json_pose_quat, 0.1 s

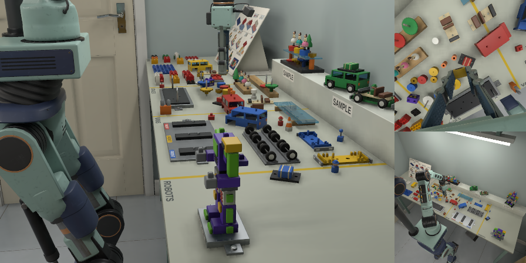R 498 207 113, 0 0 -100, -35 -94 0, 29. Base. Camera 229 -1120 349, 13 94 -32, 99 -14 -1
{"arm": {"position": [0.498, 0.207, 0.113], "rotation": [0.000, 0.984, -0.179, 0.002], "gripper": 0.029}, "base": [0.000, 0.000, 0.000]}

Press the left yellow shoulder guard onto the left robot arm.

{"arm": {"position": [0.485, 0.145, 0.125], "rotation": [0.000, 0.964, -0.264, -0.002], "gripper": 0.018}}
